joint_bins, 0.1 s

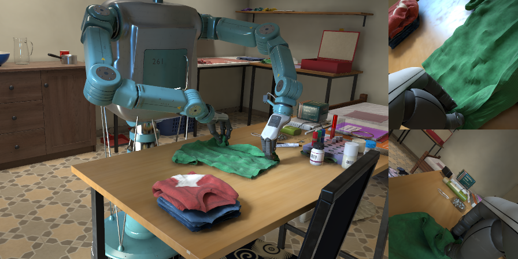R joints 63 26 -88 98 85 -30 -36, 385 65 46, -1 31 -95, -1 95 31, 0, tips 12 45 121, 19 55 125, 4 55 125. L joints 96 16 -127 60 -52 42 127, 563 124 32, -5 28 -96, -18 94 28, 0, tips 15 -45 122, 16 -59 125, 4 -54 123. Torso joints 277. Base. Camera 1246 -840 440, -71 64 -28, 66 75 4

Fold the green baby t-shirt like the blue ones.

126 129 130 125 139 127 114 0 128 128 128 128 128 128 128 128 128 127 127 128 127 128 128 128 0 128 128 128 128 128 128 128 128 128 128 128 128 128
